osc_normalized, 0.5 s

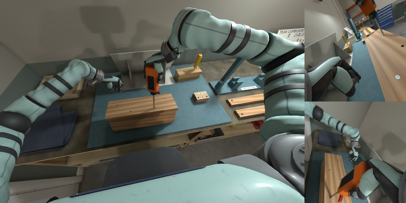R 392 -65 311, -24 12 -96, 74 66 -10, 34, tips 1 14 103, 17 58 105, 7 62 107. L 502 101 143, -23 -19 -95, -38 92 -9, 0, tips 18 -37 68, 14 -40 104, 5 -36 63. Base. Head -10 52. Camera 102 -12 596, 55 -11 -83, -17 -98 1

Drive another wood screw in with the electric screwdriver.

[-0.001, -0.003, -0.003, 0.000, 0.000, 0.000, 0.53, 0.000, 0.000, 0.000, 0.000, 0.000, 0.000, 0.000, 0.000, 0.000, 0.000, 0.000, 0.000, 0.000, 0.000, 0.000, 1.00, 0.000, 0.000, 0.000, 0.000, 0.000, 0.000, 0.000, 0.000, 0.000, 0.000, 0.000, 0.000, 0.000, 0.000]
